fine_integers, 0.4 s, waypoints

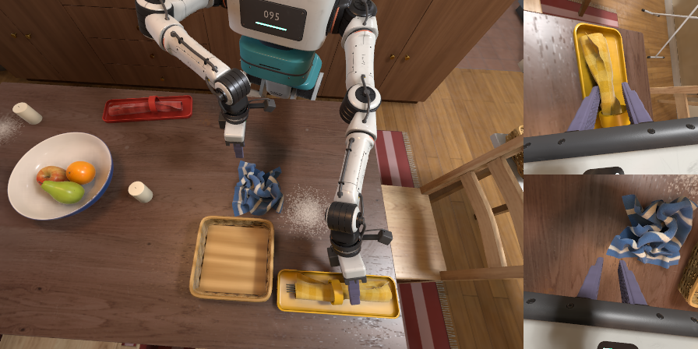R 491 25 98, 0 0 -100, 96 29 0, 29. L 762 455 37, 44 44 -78, 78 24 57, 43. Base. Camera 845 215 754, -41 -13 -90, -34 94 2
49120,2545,9761,18711,25196,32,2948,76240,45520,3692,15903,23679,9761,4309,0,0,0

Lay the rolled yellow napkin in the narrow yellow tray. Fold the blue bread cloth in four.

49121,2547,9765,18712,25194,33,2948,66092,42351,13027,21655,20330,7798,4309,-3,0,0
